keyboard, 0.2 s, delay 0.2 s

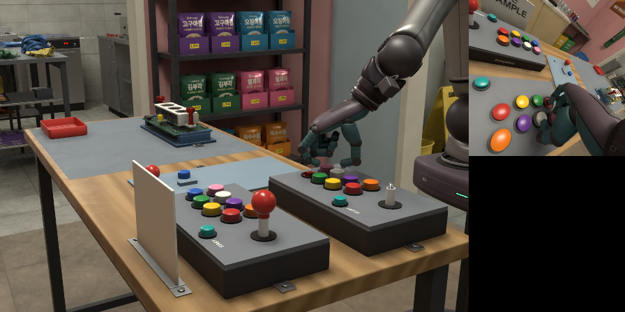R 176 302 958, 0 100 0, -99 0 15, 21, tips 17 22 106, 17 72 107, 6 43 74, -10 41 66, -22 39 60. Camera 363, 0 28 96, 100 1 0

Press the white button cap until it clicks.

> f11
